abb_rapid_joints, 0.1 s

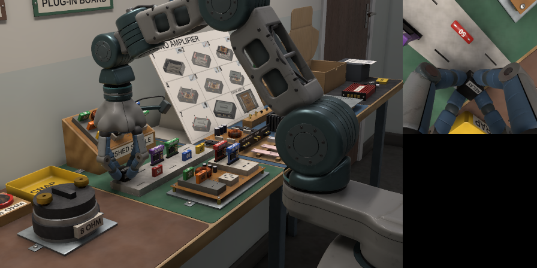R joints 15 -12 28 89 -1 63 -86, 646 -59 42, 0 1 -100, 10 100 1, 21, tips 0 -19 156, 20 0 157, 0 21 157, -20 0 157. Torso joints 526. Base. Camera 12 727 450, 46 -83 -32, -88 -48 -2
MoveAbsJ [15.0,-12.5,28.1,88.9,-0.7,63.1,-86.3], vmax, fine, tool0;
g_MoveTo 21.0;
Set_thumb [0.0,-19.1,155.9];
Set_index [19.7,0.0,156.6];
Set_middle [0.0,20.9,156.7];
Set_ring [-20.3,0.0,156.6];
Set_torso [525.6];
Set_base [0.0,0.0,0.0];

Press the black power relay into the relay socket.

MoveAbsJ [14.9,-12.4,27.0,88.0,-0.8,65.1,-86.3], vmax, fine, tool0;
g_MoveTo 6.0;
Set_thumb [0.0,10.0,135.5];
Set_index [-24.6,0.0,120.2];
Set_middle [0.0,-23.5,121.1];
Set_ring [23.8,0.0,120.8];
Set_base [0.1,0.0,0.0];
